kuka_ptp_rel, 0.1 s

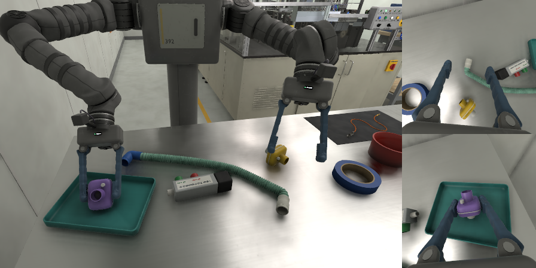R joints 88 42 -112 101 -164 58 69, 693 -205 896, 73 5 -68, 7 -100 -1, 52. L joints 64 45 -54 94 -145 89 -7, 694 245 1003, 54 -21 -82, -37 -93 -1, 90. Camera 1079 -8 1306, -84 8 -54, 8 100 2

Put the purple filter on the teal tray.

R: GRIP(79.9)
